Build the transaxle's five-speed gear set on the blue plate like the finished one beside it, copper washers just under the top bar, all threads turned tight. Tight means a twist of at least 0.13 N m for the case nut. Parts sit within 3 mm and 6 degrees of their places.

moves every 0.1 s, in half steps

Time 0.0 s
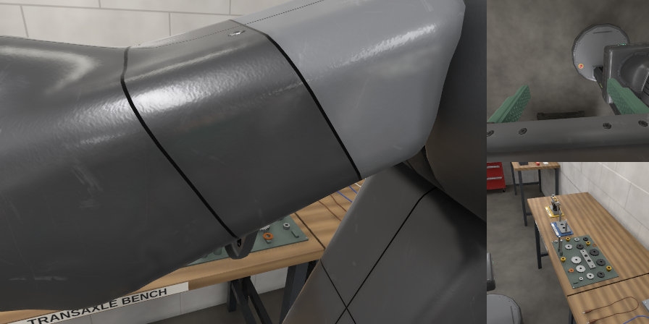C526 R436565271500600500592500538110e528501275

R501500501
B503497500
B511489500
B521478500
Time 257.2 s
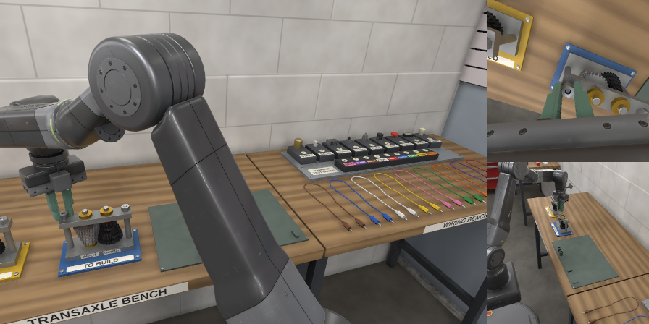C526 R410613394500600500575500566016e479521341

R504498498500618500500
R504498498500618500500
R504498498500618500500
R504498498500618500500
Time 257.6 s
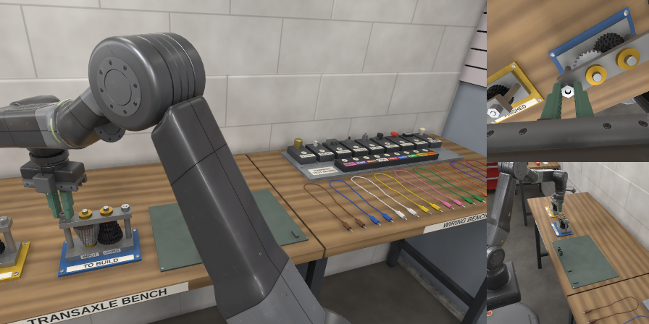C526 R410613394500600500599500484016e479521341

R504498498500616500500
R504498498500616500500
R504498498500618500500
R504498498500618500500
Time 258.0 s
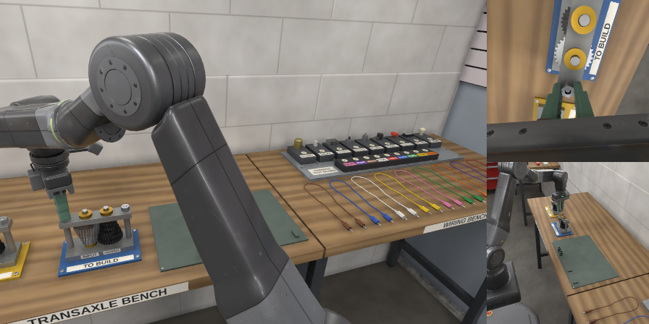C526 R410613394500600500551500414016e479521341

R504498498500618500500
R504498498500610500500
R504498498500568500500
R503498500500526500500
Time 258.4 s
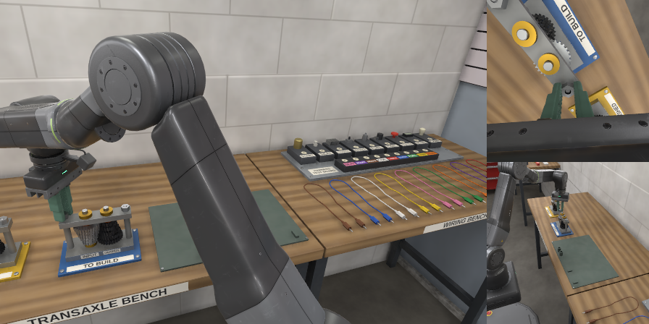C526 R410613394500600500482500402016e479521341

hold
hold
R503498500500498500510
hold
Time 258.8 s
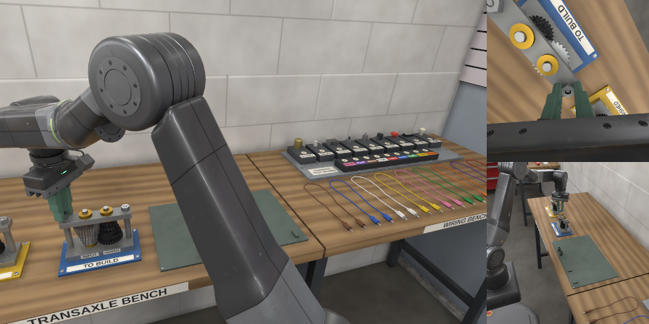C526 R410613394500600500480500402016e479521341

hold
hold
hold
R503498497
R503498497500492500500
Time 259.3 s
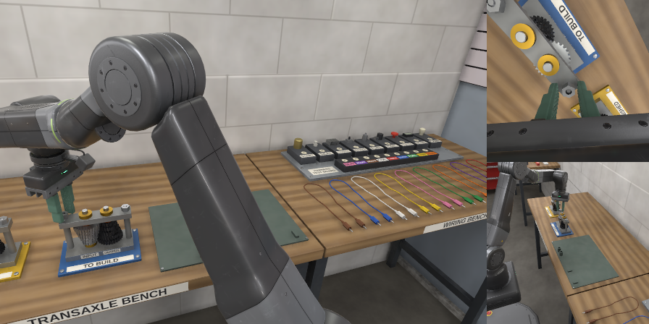C526 R410613394500600500480500402026e479521341

R501498499500452500500
R501498499500408500500
R501498499500388500500
R503498500501384501500
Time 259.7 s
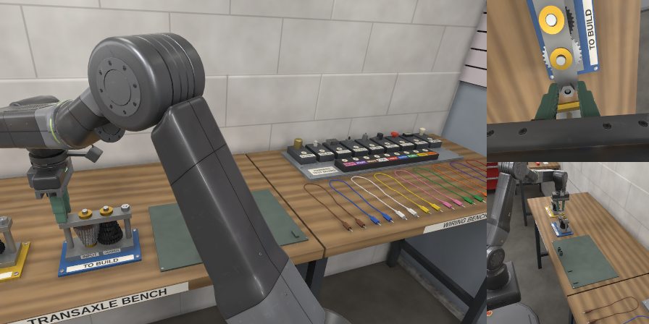C526 R410613394501600500535500406026e479521341

R503498500499382501500
R503498500500382500500
R501498499500382500500
R503498497500382500500
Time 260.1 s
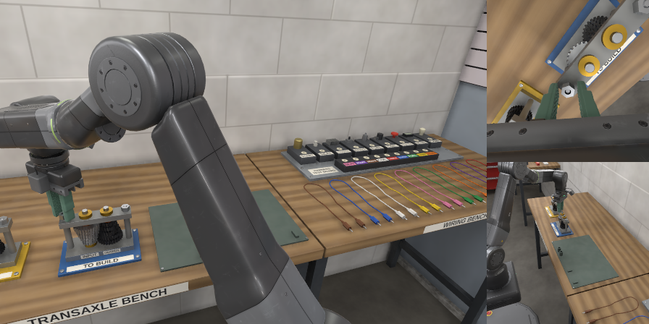C526 R410613394500600500594500467026e479521341

R503498500500384500500
R503498500500384500500
R503498500500382500500
R501498499500382500500
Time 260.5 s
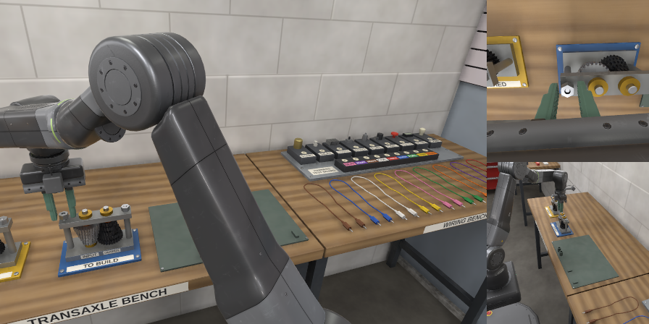C526 R410613394500600500586500551026e479521341

R501498499500382500500
R503498497500382500500
R504498498500384500500
R503498500500384500500
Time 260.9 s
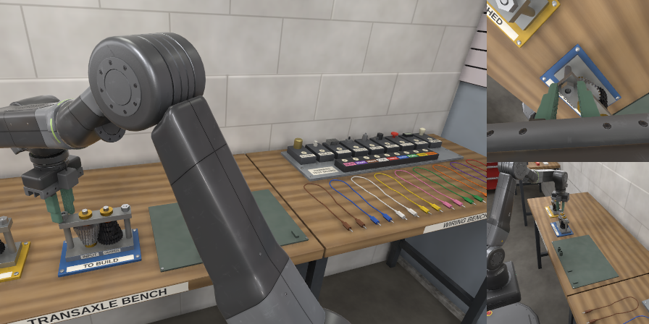C526 R410613394500600500516500599026e479521341

R503498500500382500500
R503498500500382500500
R503498500500382500500
R501498499501382501500
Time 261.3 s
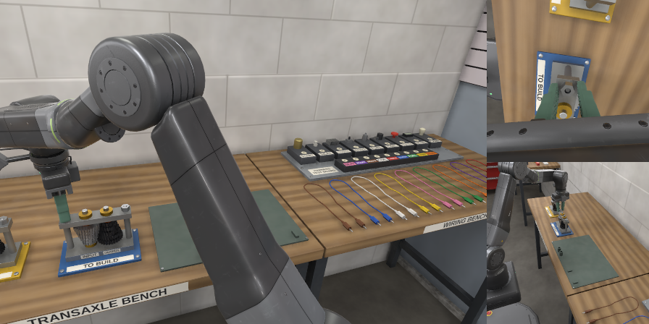C526 R410613394500600500435500576026e478521341

R503498497501384501500
R503498497500384500500
R503498500500382500500
R503498500500390500500
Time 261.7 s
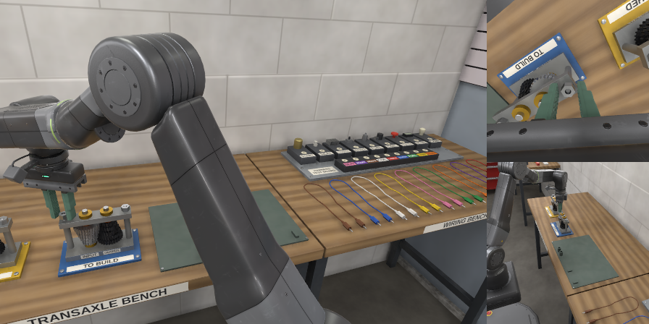C526 R410613394500600500400500499026e479521341

R503498500500432500500
R501498499500474500474
hold
hold
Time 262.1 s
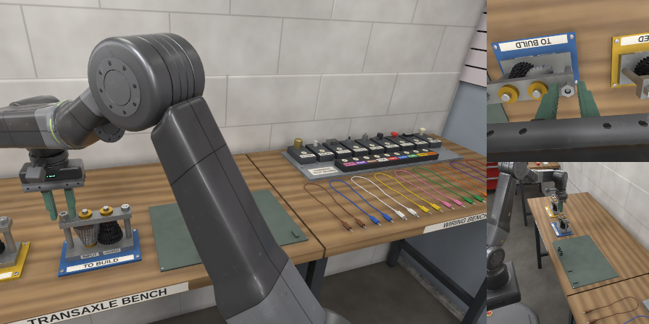C526 R410613394500600500405500468026e478521341

R504498498
hold
hold
R504498498500508500500
